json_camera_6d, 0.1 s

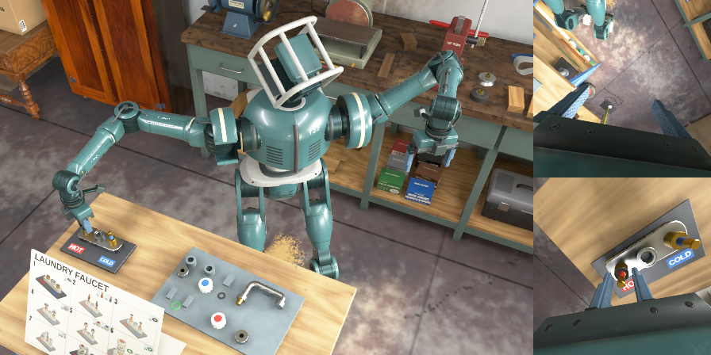R -590 157 1668, 1 69 73, 71 51 -49, 33. L 468 -39 1499, 1 69 72, 98 -13 12, 110. Base. Camera 1384, -1 -69 -72
{"right": {"position": [-0.590, 0.157, 1.668], "rotation": [0.705, -0.519, 0.484, 0.710, 0.509, -0.487], "gripper": 0.033}, "left": {"position": [0.468, -0.039, 1.499], "rotation": [-0.176, -0.710, 0.682, 0.984, -0.132, 0.116], "gripper": 0.110}, "base": [0.000, 0.000, 0.000]}

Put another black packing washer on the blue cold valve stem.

{"right": {"position": [-0.590, 0.151, 1.661], "rotation": [0.705, -0.519, 0.484, 0.710, 0.509, -0.487], "gripper": 0.039}, "left": {"position": [0.468, -0.039, 1.499], "rotation": [-0.175, -0.710, 0.682, 0.984, -0.131, 0.116], "gripper": 0.110}, "base": [0.000, 0.000, 0.000]}
